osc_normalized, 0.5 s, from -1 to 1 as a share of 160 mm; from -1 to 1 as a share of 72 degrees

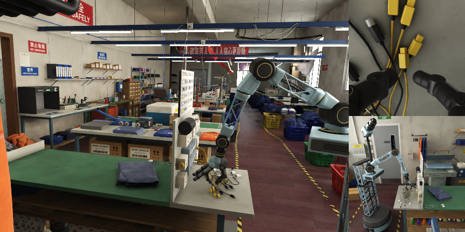R 671 245 63, 19 -4 -98, 83 53 13, 21, tips 0 -25 175, 30 123 158, 0 19 177, -30 121 160. Base. Camera 139 1655 702, 50 -85 -15, -86 -51 3

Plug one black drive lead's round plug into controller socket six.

[0.007, 0.004, -0.039, 0.001, -0.002, -0.003, 0.65, 0.000, 0.000, 0.000, 0.000, 0.000, 0.000, 0.000, 0.000, 0.000, 0.000, 0.000, 0.000, 0.000, 0.000, 0.000]
